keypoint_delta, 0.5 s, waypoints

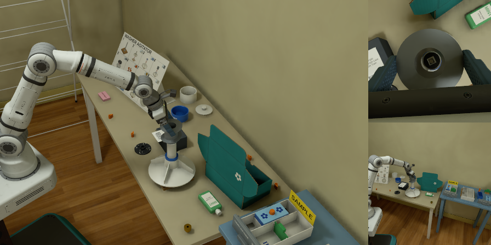R -43 1123 1384, 46 89 5, 10 0 -99, 90. Base. Camera 1409, 1 62 78, 100 -1 0

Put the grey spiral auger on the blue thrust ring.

R500512500501500490499500510 B500500500
